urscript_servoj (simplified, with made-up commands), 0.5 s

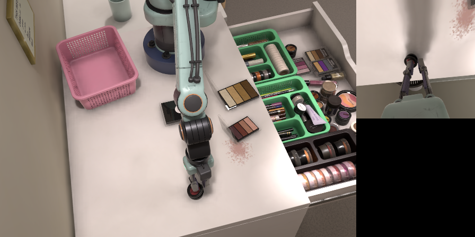R joints -21 53 -9 91 -9 36 -8, 416 123 39, 0 0 -100, -50 87 0, 12. Camera 791 193 799, -57 -15 -81, -15 99 -8
servoj([-0.3729, 0.9312, -0.1538, 1.5849, -0.1548, 0.6221, -0.1467])
rq_move(222)

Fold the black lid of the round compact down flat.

servoj([-0.3573, 0.9425, -0.1586, 1.5699, -0.1615, 0.6255, -0.1594])
rq_move(255)
